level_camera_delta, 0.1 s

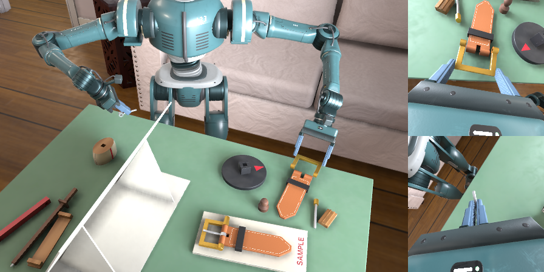R -287 888 1113, 55 81 22, 37 1 -93, 5. L 366 940 917, -33 73 -59, -87 0 49, 90. Base. Camera 979, 0 67 74, 100 0 0

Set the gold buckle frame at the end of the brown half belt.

R500500500500500500495 L500500500499500501490 B500500500
